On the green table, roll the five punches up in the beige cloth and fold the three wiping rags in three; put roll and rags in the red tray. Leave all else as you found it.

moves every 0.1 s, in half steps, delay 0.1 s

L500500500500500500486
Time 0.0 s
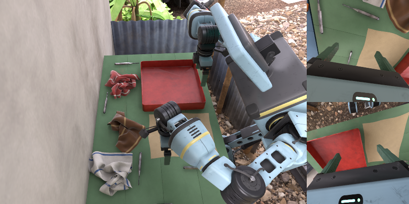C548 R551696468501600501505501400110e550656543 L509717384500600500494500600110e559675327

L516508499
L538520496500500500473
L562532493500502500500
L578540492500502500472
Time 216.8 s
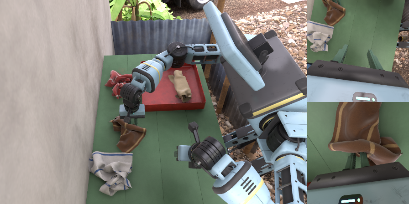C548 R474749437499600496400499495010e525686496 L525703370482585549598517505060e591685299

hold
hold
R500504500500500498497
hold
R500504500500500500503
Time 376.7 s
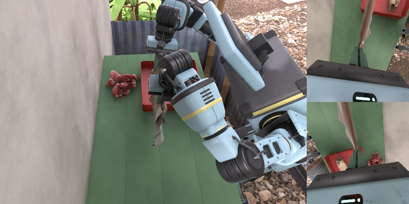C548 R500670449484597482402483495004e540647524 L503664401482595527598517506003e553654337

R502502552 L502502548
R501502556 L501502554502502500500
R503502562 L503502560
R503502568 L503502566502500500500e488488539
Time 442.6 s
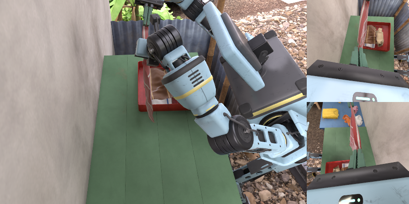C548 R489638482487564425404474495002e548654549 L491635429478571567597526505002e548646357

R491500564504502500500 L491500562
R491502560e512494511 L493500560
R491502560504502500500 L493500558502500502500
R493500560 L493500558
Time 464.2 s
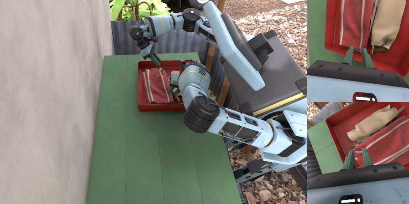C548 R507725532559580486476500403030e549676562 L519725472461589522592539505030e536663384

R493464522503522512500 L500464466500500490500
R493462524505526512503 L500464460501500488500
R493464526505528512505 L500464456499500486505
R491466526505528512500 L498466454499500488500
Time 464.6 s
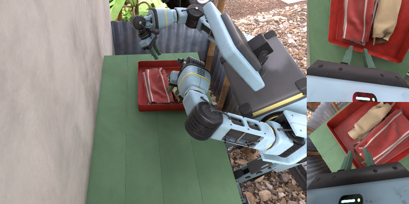C548 R505717537547585479458500409035e554673566 L520717463469592523595531505035e537661374

R493468524505528512503 L496468452500500490500e508492450
R493470522506528510500 L497472446500500490500e511492446
R495474522506528506500 L497474442498500490505
R495476522506528506500 L497476436498498492500
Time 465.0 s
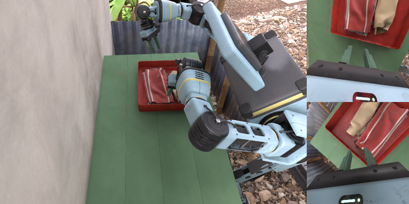C548 R504711542536590474440501420038e559671570 L519711451476594523597523505040e539660362

R495476522506528506505 L495476428496498492500
R495474520506528506500 L494476422496500492500
R495476520508530506500 L494478418496500492505e525498437
R495478520508530504500 L494478416494498492500
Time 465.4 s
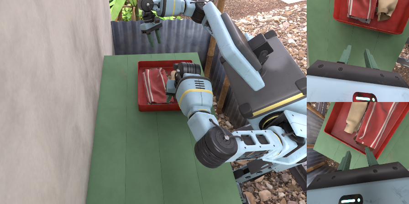C548 R502705546525593472423501436043e564670573 L518706434482596521598517505045e544661348

R495478520508530504504 L494478416494498494500
R495480520508528504500 L494480418494500494500
R495482518506526504500 L494482422494500494504e528502453
R495484518506524504500 L493484428494500494500e528498459
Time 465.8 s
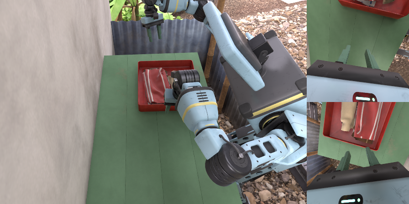C548 R501701551515595473411501454047e567669574 L517701416486598517599513505049e550662336

R497484516506522504503 L493484434494498494500
R497486514506520504500 L495486442496498494500
R497490512504516502500 L496490454496500496500
R498494506502508502500 L497494474
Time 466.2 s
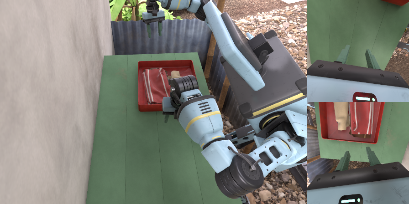C548 R501698554509596475405500468050e569668575 L516698403491599514599509505049e555663329

hold
R500500500500500500500
hold
hold
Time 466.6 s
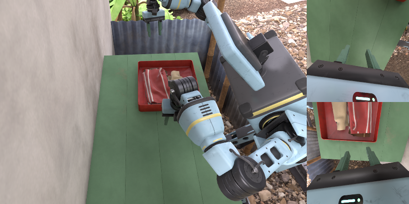C548 R500698554508597475405500469050e569668575 L516698402491599513599509505049e555663328

hold
hold
hold
hold
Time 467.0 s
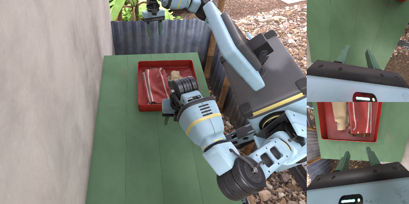C548 R500698554508597475405500469050e569668575 L516698402491599513599509505049e555662328

hold
hold
hold
hold
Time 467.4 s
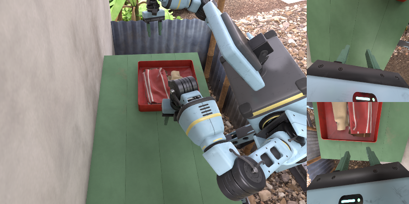C548 R500698554508597475405500469050e569668575 L516698402491599513599509505049e555662328

done
